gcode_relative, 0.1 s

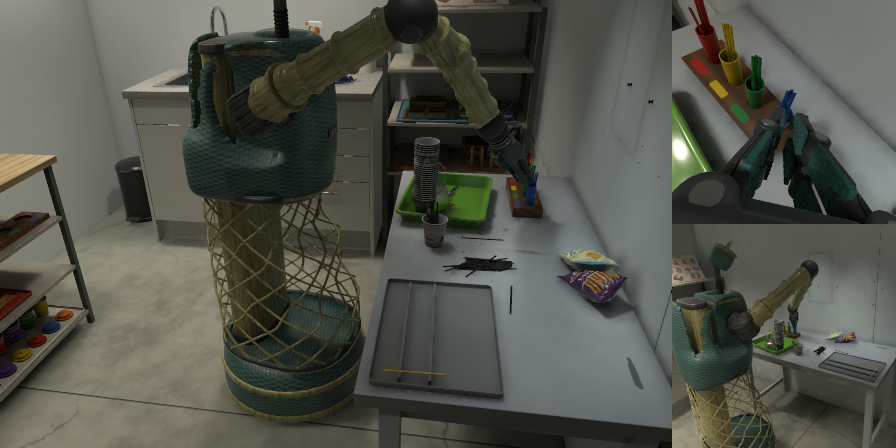R 763 154 143, 43 45 -78, 72 -70 0, 11. Base. Camera 874 -1502 778, -37 82 -45, 92 39 -4

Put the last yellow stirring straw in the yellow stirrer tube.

G91 G1 X-2.6 Y-4.5 Z2.5 A-1.0 B1.5 C-0.5 S11.0
